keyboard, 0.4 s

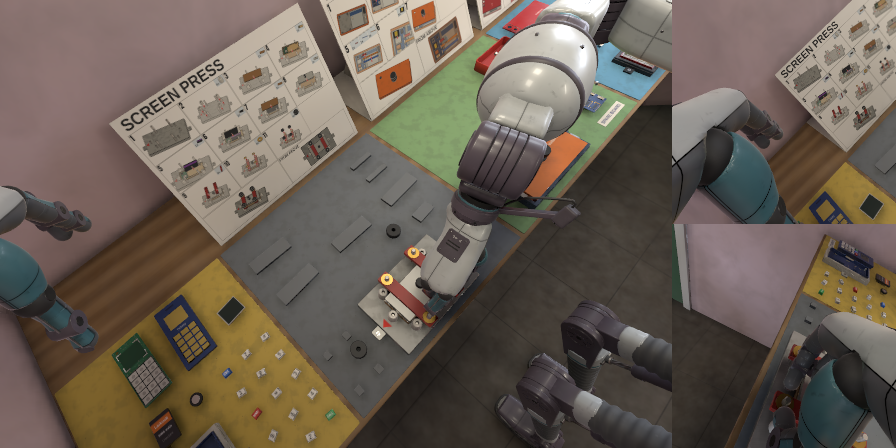R 145 603 189, 18 98 1, -72 14 -68, 11, tips 24 36 134, 26 79 135, 9 55 87. L -314 322 127, 0 100 0, 43 0 -90, 119, tips 21 14 152, 30 -130 154, 6 -130 154. Camera 648, -9 88 47, 99 10 0

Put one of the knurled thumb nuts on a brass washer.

R> r17 middle 0 -1 4
